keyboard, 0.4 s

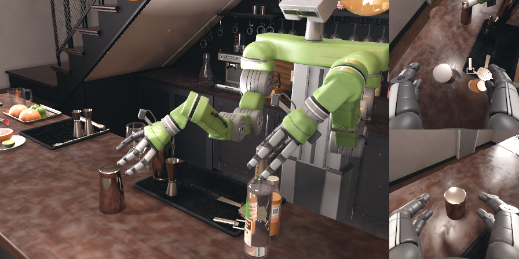R -201 481 1068, -80 58 -15, -19 0 98, 92, tips 18 -54 147, 18 54 146, -18 54 146, -18 -54 147. L 164 388 862, -62 78 13, 31 10 94, 126, tips 18 74 147, 18 -74 147, -18 -74 147, -18 74 147. Camera 639, 0 34 94, 100 0 0

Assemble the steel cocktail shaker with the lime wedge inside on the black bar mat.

R> a16 f23 s2 j1 x13 thumb 0 7 1 index 0 -4 -1 middle 0 -7 -1 ring 0 4 0
